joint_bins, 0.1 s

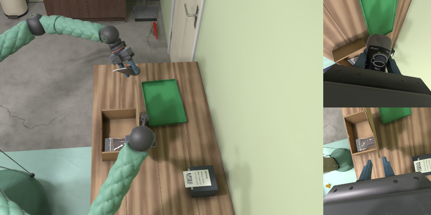R joints 79 63 -45 97 -75 102 -32, 749 -449 270, 16 42 -89, 93 -36 0, 30. L joints 93 30 -74 89 -82 65 103, 891 -44 221, 25 -63 -74, 61 -49 62, 49. Torso joints 489. Base. Camera 469 -1050 1382, 31 52 -80, 89 -45 6

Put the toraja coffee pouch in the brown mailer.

128 128 128 128 128 128 128 70 134 129 123 143 115 133 123 110 128 128 128 128
